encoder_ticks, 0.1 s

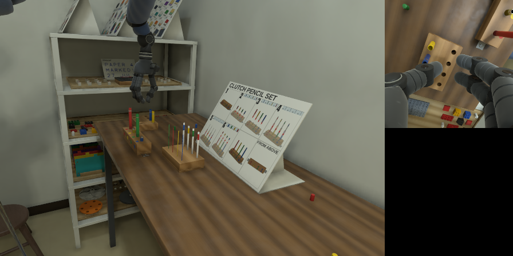R joints 112 -3 -116 82 -69 29 -15, 758 188 153, -7 -5 -100, -98 -16 7, 19, tips 0 -21 177, 15 21 178, -15 20 178. Torso joints 629. Base. Camera 178 -846 412, 62 72 -32, 77 -64 5
3325,2009,723,2986,1267,2376,1882,19,0,-21,177,15,21,178,-15,20,178,629,0,0,2048

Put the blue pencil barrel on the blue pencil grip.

3310,1979,706,2924,1270,2379,1854,19,0,-22,177,15,21,178,-15,20,178,629,0,0,2048
